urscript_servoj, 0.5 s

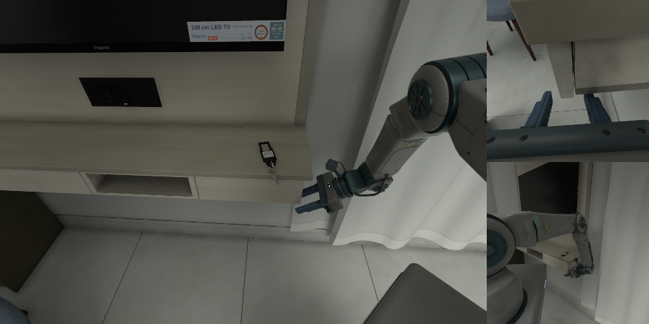R joints -51 82 -8 78 84 63 24, 312 516 616, -57 58 -58, 71 70 0, 46. Torso joints 490. Camera -122 231 1229, 46 59 -66, 77 -64 -4
servoj([-0.8911, 1.4258, -0.1406, 1.3604, 1.4706, 1.0920, 0.4127])
rq_move(148)
set_torso([0.490])

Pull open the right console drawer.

servoj([-0.8964, 1.4221, -0.1453, 1.3628, 1.4742, 1.0945, 0.4168])
rq_move(235)
set_torso([0.488])
